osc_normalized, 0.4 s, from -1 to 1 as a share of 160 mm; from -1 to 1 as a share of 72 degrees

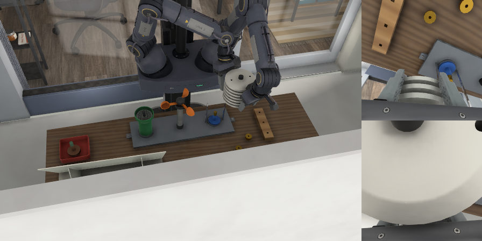R 346 147 149, 29 11 -95, 36 -93 0, 56. L 473 195 149, -29 -11 -95, 36 -93 0, 56. Base. Camera 1418 -252 1262, -63 11 -77, 16 99 1

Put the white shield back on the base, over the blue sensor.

[0.030, -0.376, 0.021, 0.004, -0.002, -0.044, -0.01, 0.041, -0.411, 0.023, -0.003, 0.000, -0.036, 0.00, 0.000, 0.000, 0.000]
